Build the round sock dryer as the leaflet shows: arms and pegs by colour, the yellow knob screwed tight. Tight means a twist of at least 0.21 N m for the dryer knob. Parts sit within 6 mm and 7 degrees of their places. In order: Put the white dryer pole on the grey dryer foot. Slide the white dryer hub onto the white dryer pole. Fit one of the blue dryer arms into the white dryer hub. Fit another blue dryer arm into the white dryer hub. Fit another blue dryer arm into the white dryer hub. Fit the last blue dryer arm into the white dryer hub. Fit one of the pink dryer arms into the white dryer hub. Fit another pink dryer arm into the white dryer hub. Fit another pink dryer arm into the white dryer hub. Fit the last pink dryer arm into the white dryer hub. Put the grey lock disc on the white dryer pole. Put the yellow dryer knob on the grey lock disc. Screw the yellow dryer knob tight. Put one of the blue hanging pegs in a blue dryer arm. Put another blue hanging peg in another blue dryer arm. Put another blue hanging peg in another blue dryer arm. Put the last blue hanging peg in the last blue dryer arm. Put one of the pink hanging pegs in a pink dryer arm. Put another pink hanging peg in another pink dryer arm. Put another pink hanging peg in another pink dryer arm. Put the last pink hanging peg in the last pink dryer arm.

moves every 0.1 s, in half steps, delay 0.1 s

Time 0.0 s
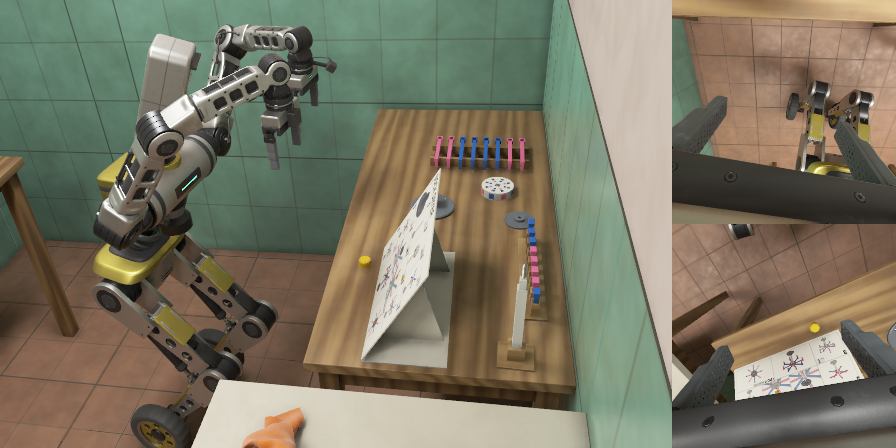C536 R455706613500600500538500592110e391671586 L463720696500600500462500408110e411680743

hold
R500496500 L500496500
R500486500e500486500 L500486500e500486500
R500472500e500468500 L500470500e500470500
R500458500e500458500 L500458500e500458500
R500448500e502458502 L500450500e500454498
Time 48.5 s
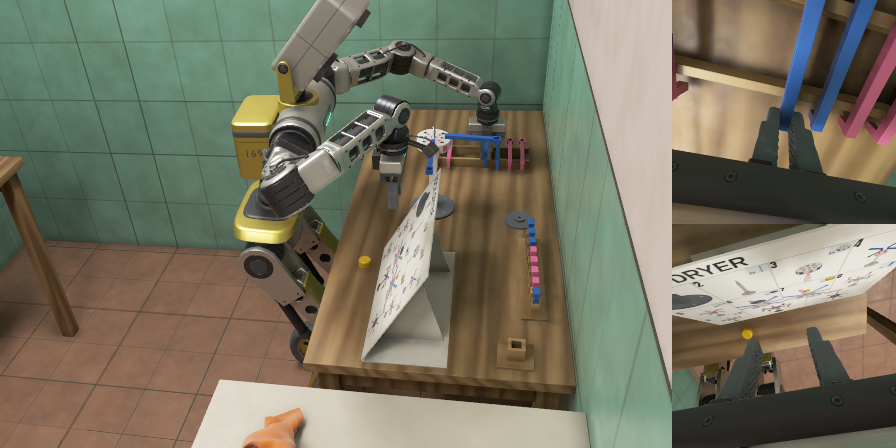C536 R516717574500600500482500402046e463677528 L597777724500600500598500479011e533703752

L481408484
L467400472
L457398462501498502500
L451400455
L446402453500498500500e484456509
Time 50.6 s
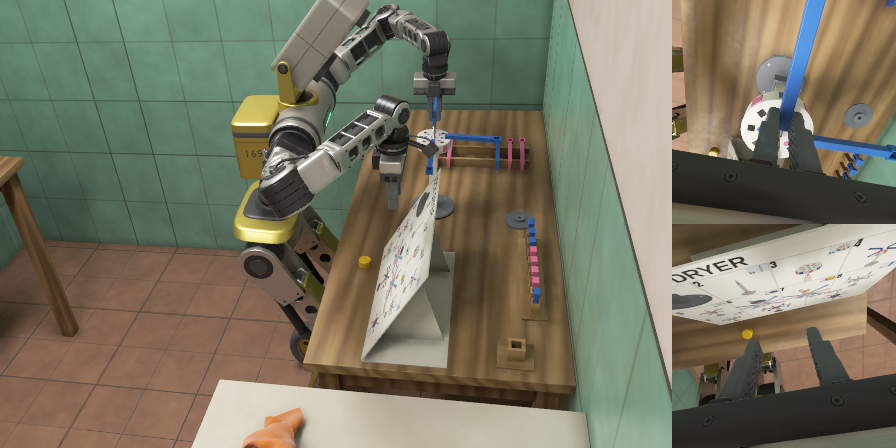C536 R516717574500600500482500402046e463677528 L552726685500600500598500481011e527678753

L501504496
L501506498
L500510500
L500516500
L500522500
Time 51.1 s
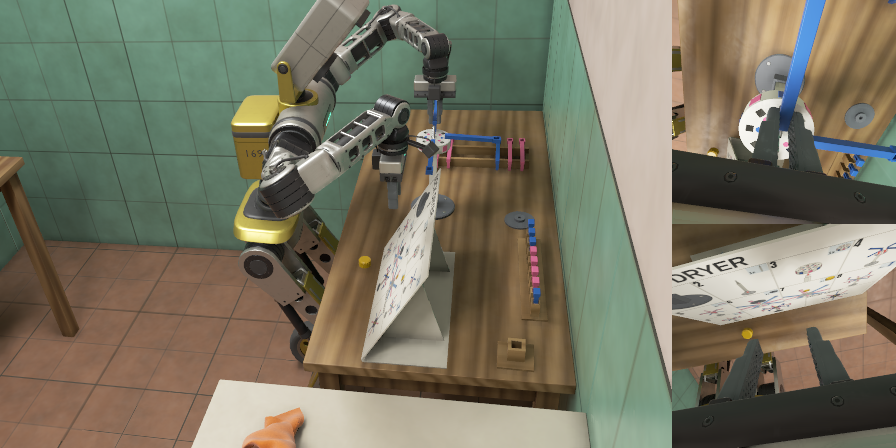C536 R516717574500600500482500402046e463677528 L552729685500600500598500481011e528678753

L500528500
L500524500
L500518500
hold
hold
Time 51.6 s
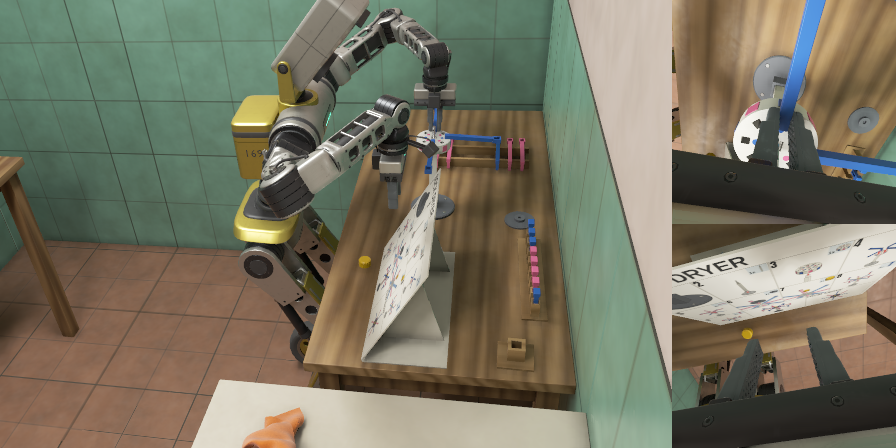C536 R516717574500600500482500402046e463677528 L552734685500600500598500481011e529681753

hold
L500502500500500500510
L500502500500500500509
hold
hold
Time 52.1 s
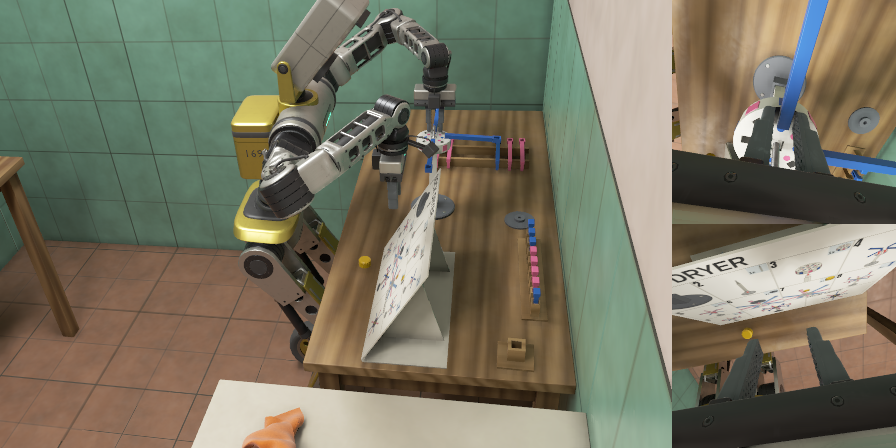C536 R516717574500600500482500402046e463677528 L552734685500600500598500481020e529681753

hold
hold
hold
L501482502
L505464505
L525462516
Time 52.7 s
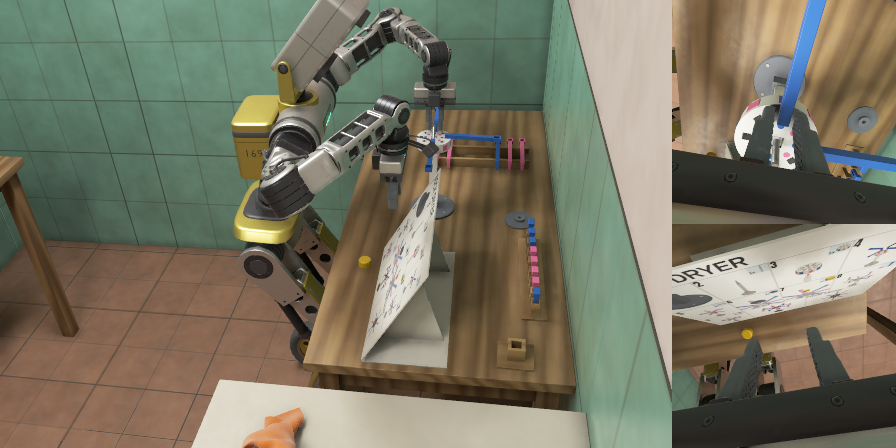C536 R516717574500600500482500402046e463677528 L553730685500600500598500481020e528680753

L548472533e491492506
L574482550500502500500
L591492562500502500508
L595516568
L593542566
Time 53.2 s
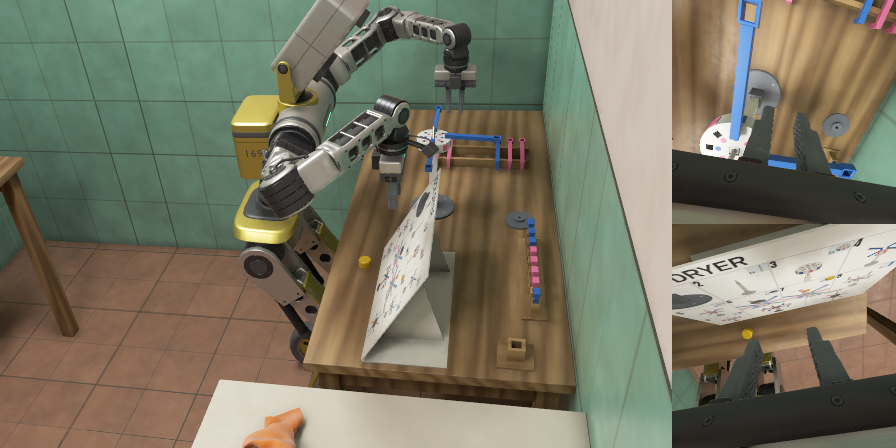C536 R516717574500600500482500402046e463677528 L575728701499600500598501480028e528681754

L585568560
L576584552
L568596546501502498500e518534489
L563604541e519534485
L558606538
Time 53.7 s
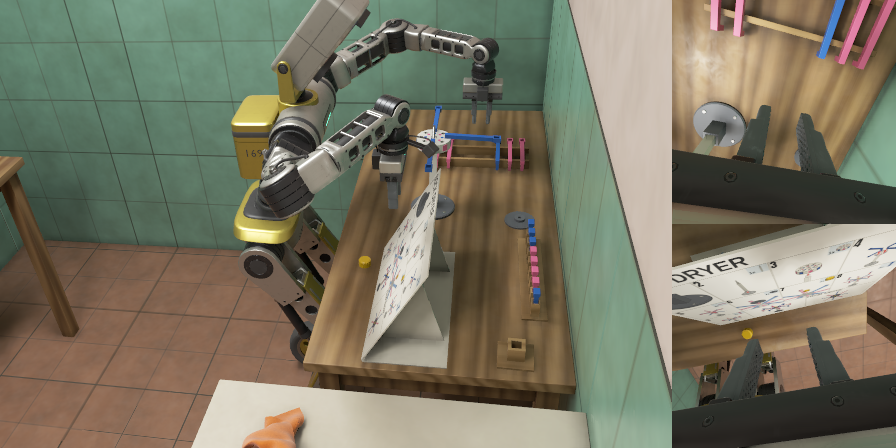C536 R516717574500600500482500402046e463677528 L594752714499600500598501480028e532690751

L554608537
L551606534
L545598529
L532578520499502498500
L520554511
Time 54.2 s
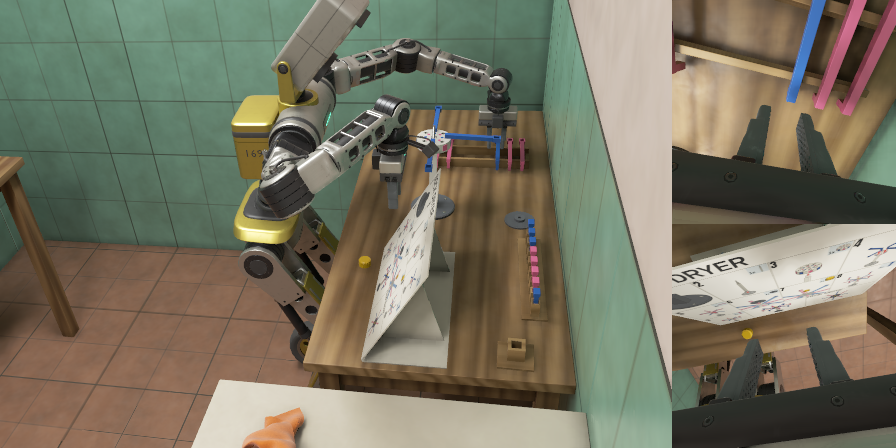C536 R516717574500600500482500402046e463677528 L606776722500600500598500479028e539704743

L510528506
hold
hold
L499500498
L499502498
L499514498
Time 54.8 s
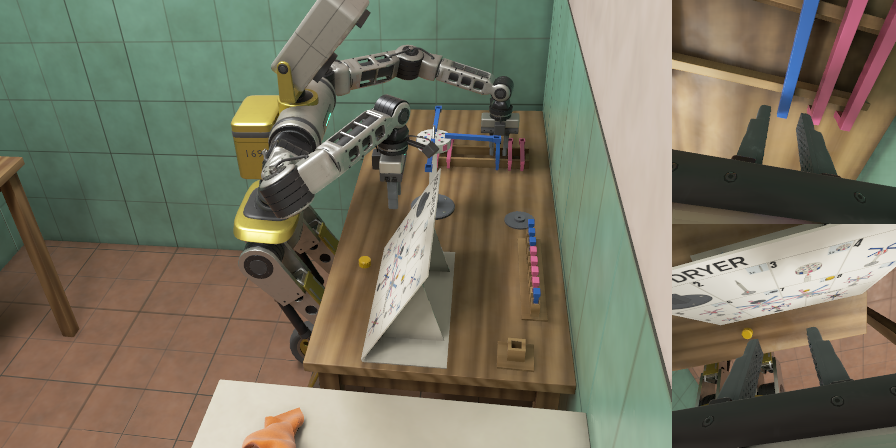C536 R516717574500600500482500402046e463677528 L606779722500600500598500479028e539706742

L499526498500498500500
L500532500e506510490
L500528500
L500518500
L500506500500500500472
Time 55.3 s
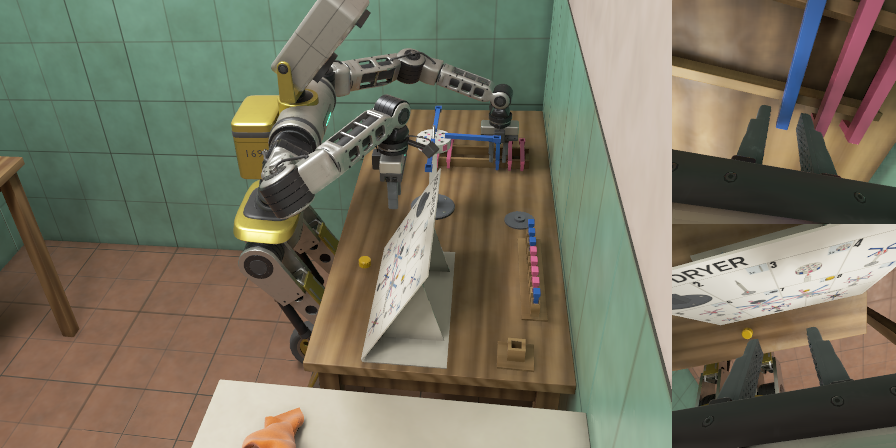C536 R516717574500600500482500402046e463677528 L606786722500600500598500480028e540708740

L500500500
hold
hold
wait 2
L500478500
L500456500500502500500
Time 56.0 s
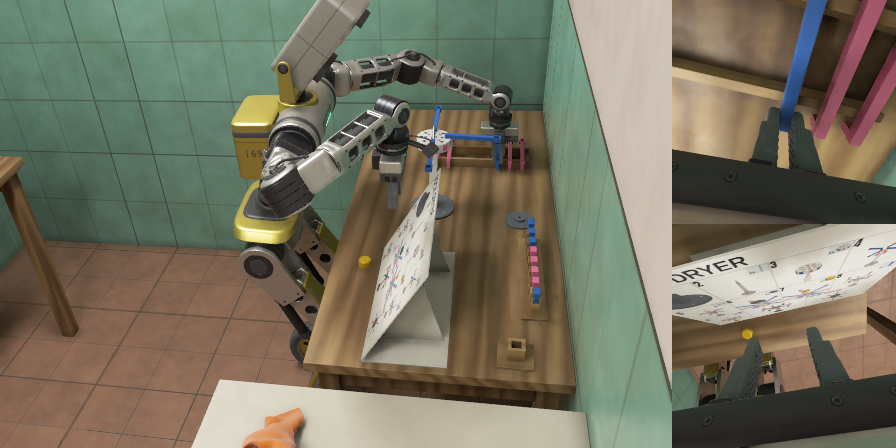C536 R516717574500600500482500402046e463677528 L606784722500600500598500480011e540708741

L498434499500512500500
L493422496500526500500
L482408486500552500500
L469404477501578502500e482450526
L462406475501590502500e482452524
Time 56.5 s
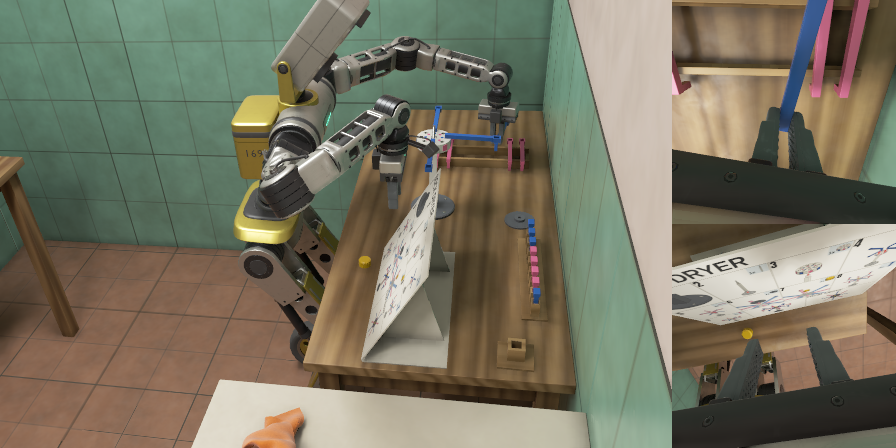C536 R516717574500600500482500402046e463677528 L602762719501600500583499445011e536697747

L460414474501594502500e481460522
L462420473500596500500e482470519
L462424473500596500500e485474514
L462428475501594502500e486474510
L464430475501594502500e491474505
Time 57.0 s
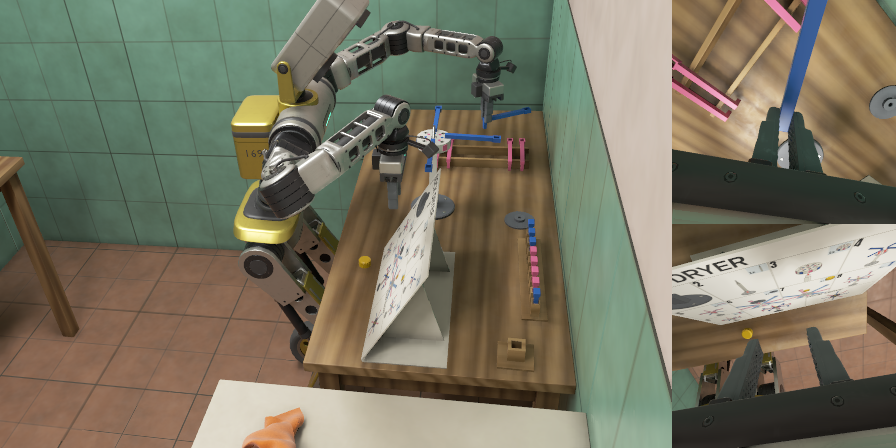C536 R516717574500600500482500402046e463677528 L592740712501600500510500400011e532688752

L464432475501594502500e492476502
L462434473501594502500e492478502
L462436473500596500500e492480502
L462438473500596500500e494480500
L459442472500594500500e495482497
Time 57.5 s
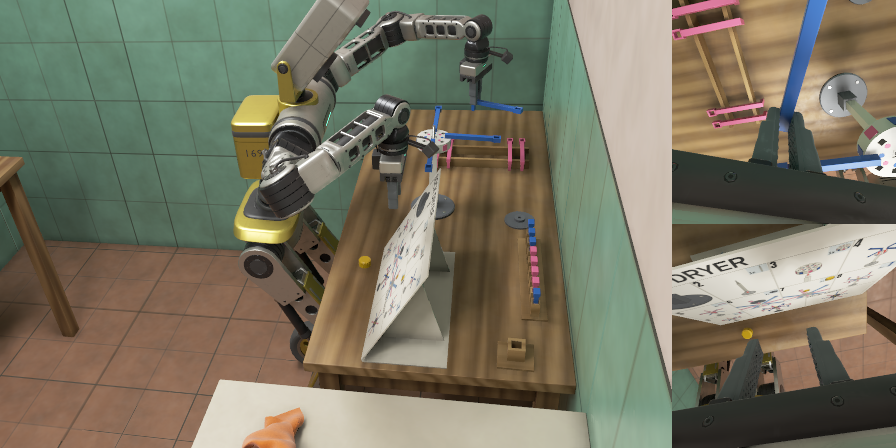C536 R516717574500600500482500402046e463677528 L582722705500600500428500430011e529682753

L457444470500594500500e498482494
L454446469501594502500e498482494
L452450467501594502500e494472493
L449454464500594500500e492468492
L444458461498594501500e488462493
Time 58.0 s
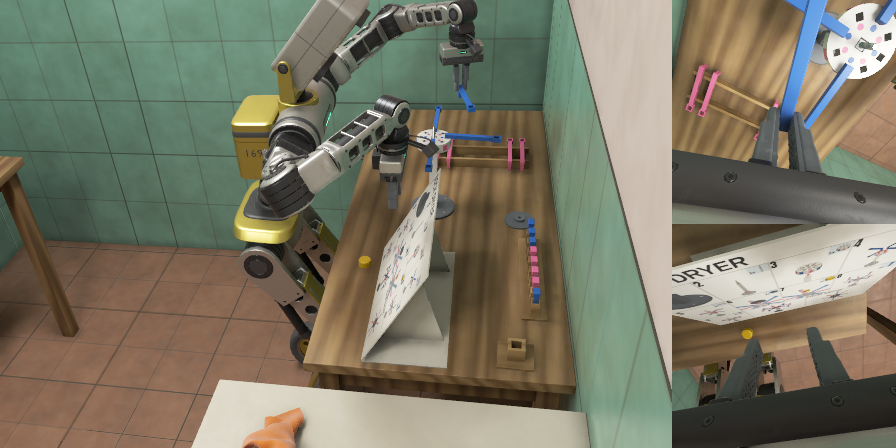C536 R516717574500600500482500402046e463677528 L569708696500600500401500511011e528676751

L441464458498596501500e492468492
L436472455500596500500e493472489
L431488452500594500500e495476489
L429502453501592502500e501488489
L434530456501592502500e512508491
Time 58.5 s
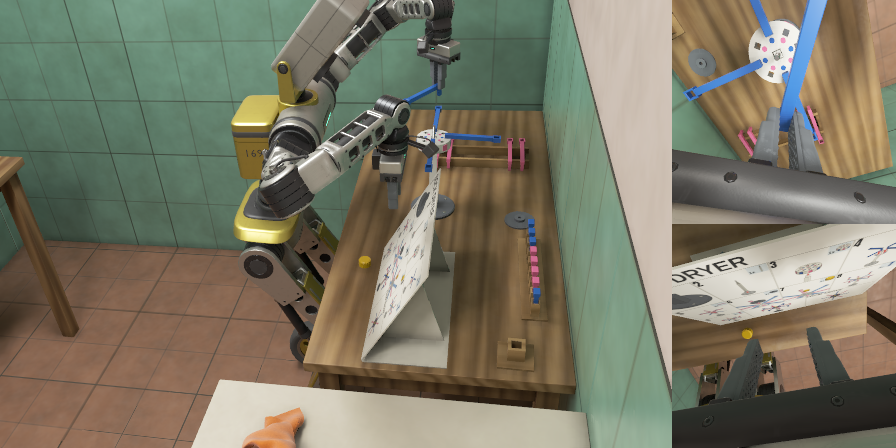C536 R516717574500600500482500402046e463676528 L551703684500600500447500585011e526669749

L444558461498592501500e517524493
L461582471498588501500e521540501
L476592482498578501500e519544503
L487578491499550502500
L495554497500522500500
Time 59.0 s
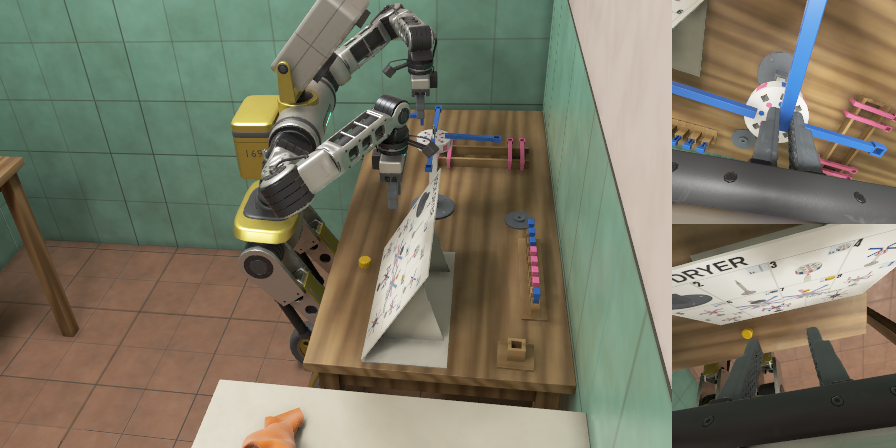C536 R516717574500600500482500402046e463677528 L541723677500600500516500599011e531678748

L498526501500506500500
L500508500
hold
L500500500
hold
L501502504
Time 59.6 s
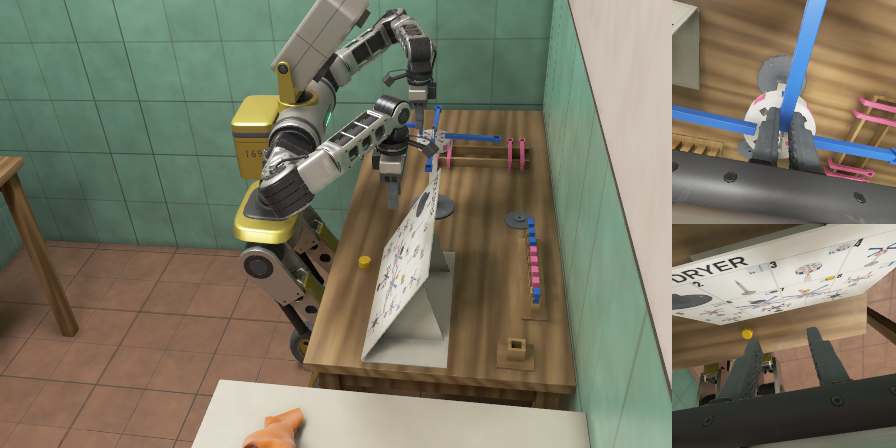C536 R516717574500600500482500402046e463677528 L541726677500600500519500598011e531680749

L504504505
L503506503500502500500
L502506501
L500510500
L500516500
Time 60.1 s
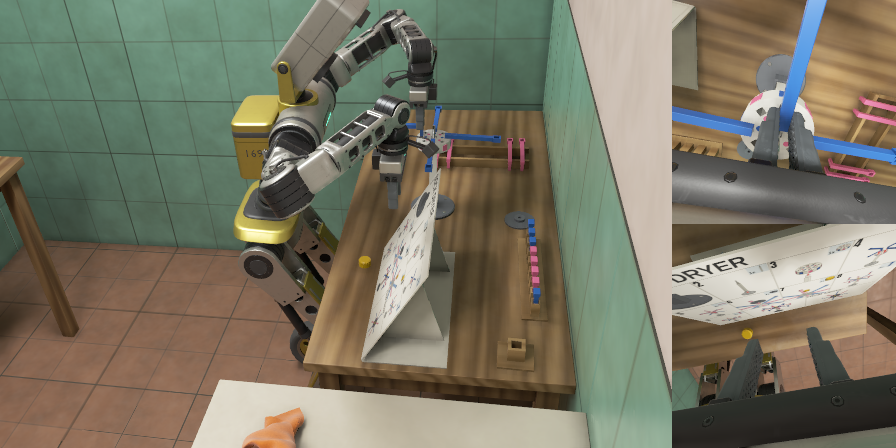C536 R516717574500600500482500402046e463677528 L541728678500600500520500598011e531681749

L500524500
L500526500
L500524500
L500518500
hold
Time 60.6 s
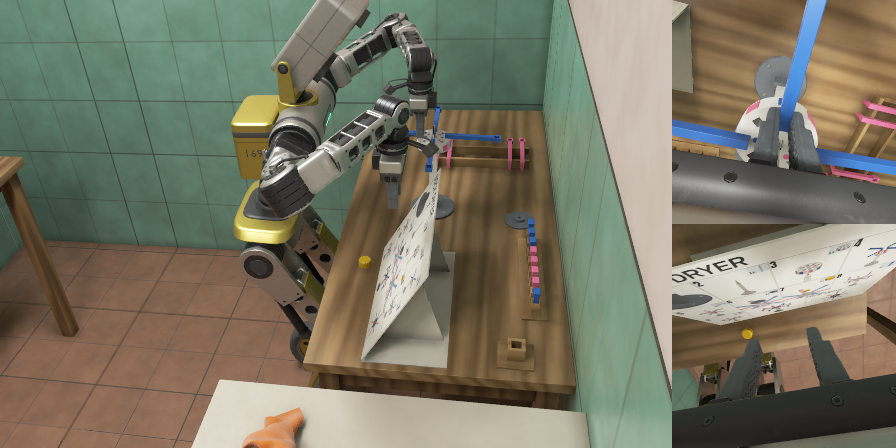C536 R516717574500600500482500402046e463677528 L541734678500600500520500598011e532684750

L500502500
hold
hold
L500502500500500500510
L500502500500500500509
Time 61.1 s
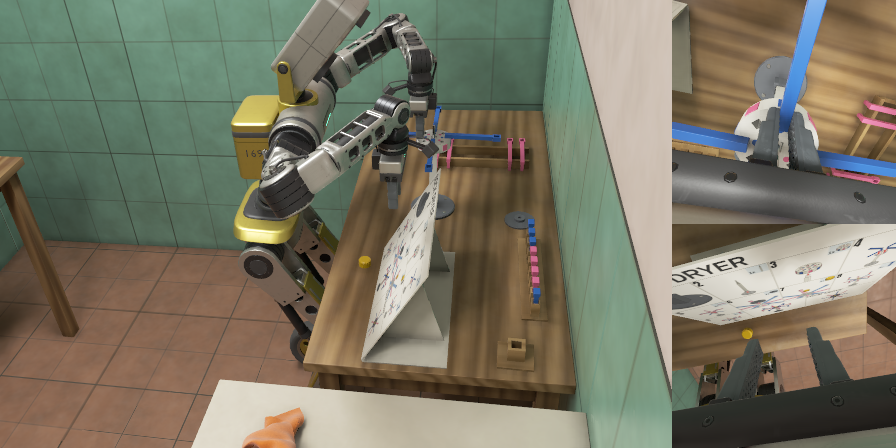C536 R516717574500600500482500402046e463677528 L541734678500600500520500598021e532684750

hold
hold
hold
hold
L500478500500498500500
L501454504500494500500
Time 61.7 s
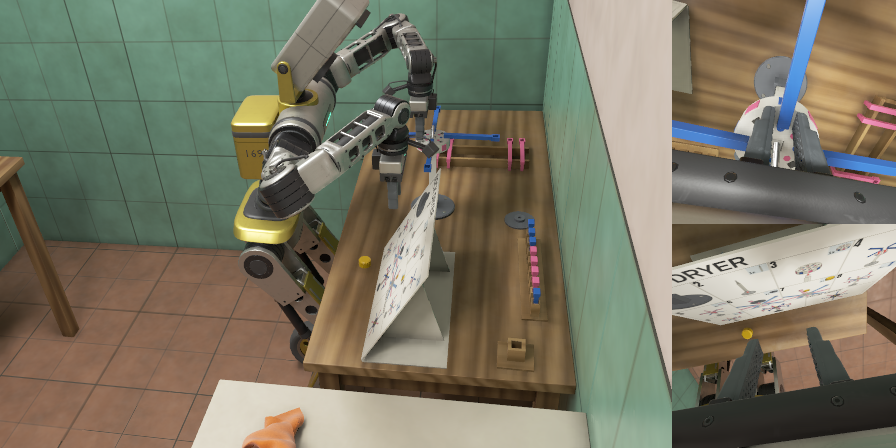C536 R516717574500600500482500402046e463677528 L541734678500600500520500598020e532683750

L508434523500486500500e479472514
L517424547500476500500e467474530
L524424572501468504500e459484540
L528430588500462506508
L531442597499458511500
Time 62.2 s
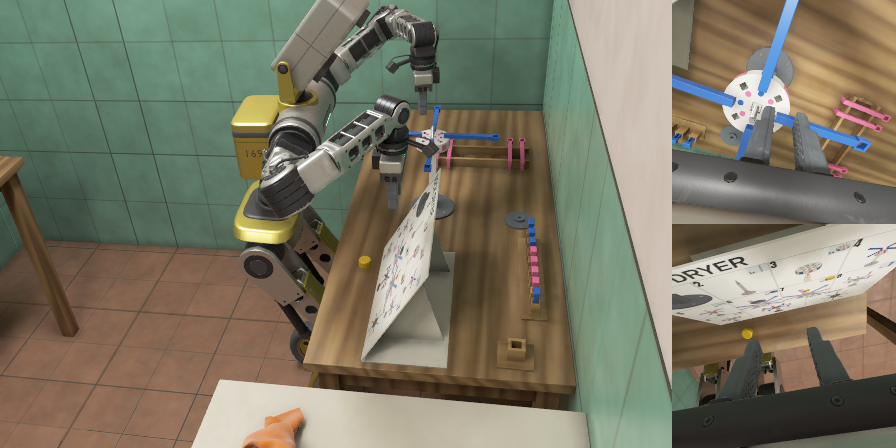C536 R516717574500600500482500402046e463677528 L545715690498600500499500600021e523678758

L530456604499456513500
L533474605499456513500
L532492603497456513500e462518535
L528516590497458511500
L524538572498460509500
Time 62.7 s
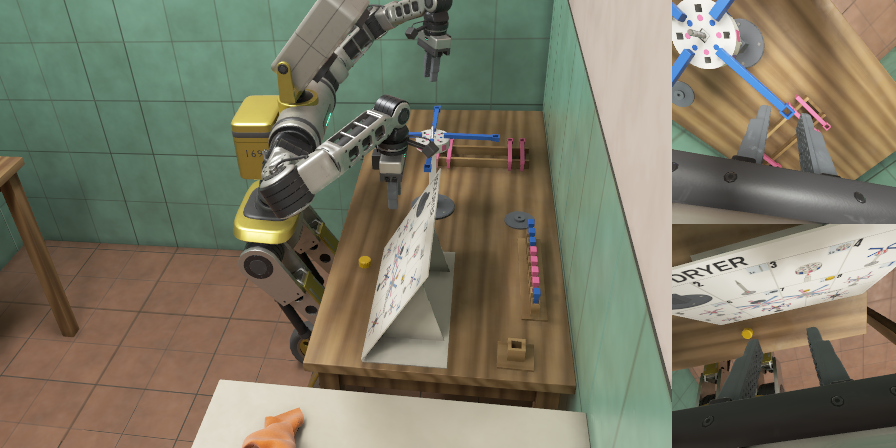C536 R516717574500600500482500402046e463677528 L554707717488599494459501591028e513684768

L519570555496458509500
L515596541494454510500
L512612530492452510500
L510616520490452509500
L506618513489452507500
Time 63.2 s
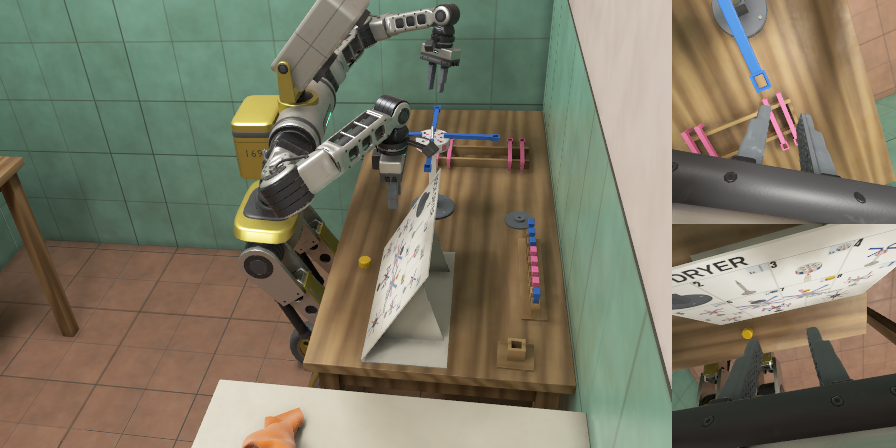C536 R516717574500600500482500402046e463677528 L558730729483597482425500567028e505695774

L504618507491454506500
L505618505493458504500
L505614505494462502500
L503604503498468499500
L502590501499476498500e499508502
